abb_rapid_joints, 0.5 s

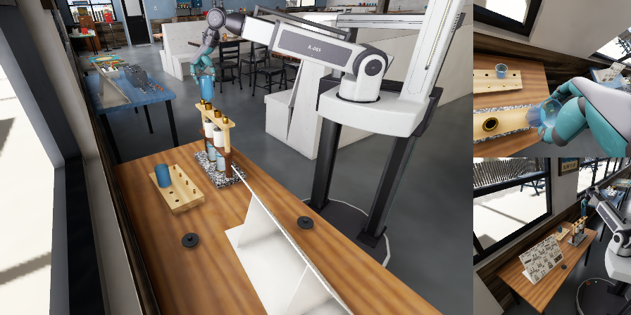R joints 53 107 85 -4 -82 6, 421 -484 409, -12 17 -98, 50 -84 -21, 50, tips 15 13 122, 24 78 123, 7 78 123, -8 29 65, -17 31 57. Torso joints 707. Base. Camera 1076 343 683, -59 -60 -53, -69 72 -4
MoveAbsJ [52.8,106.6,85.2,-3.6,-81.8,5.8], vmax, fine, tool0;
g_MoveTo 50.0;
Set_thumb [15.1,13.5,122.3];
Set_index [24.1,78.4,123.0];
Set_middle [6.6,78.4,122.8];
Set_ring [-7.7,28.7,64.5];
Set_little [-16.6,30.8,56.6];
Set_torso [706.5];
Set_base [0.0,0.0,0.0];

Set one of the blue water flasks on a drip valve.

MoveAbsJ [52.7,106.3,84.8,-3.6,-81.4,5.9], vmax, fine, tool0;
g_MoveTo 35.2;
Set_thumb [16.0,30.7,119.2];
Set_index [22.5,67.1,121.7];
Set_middle [6.5,69.3,120.9];
Set_ring [-7.9,28.7,63.1];
Set_little [-16.5,30.1,58.2];
Set_base [0.3,0.1,0.0];
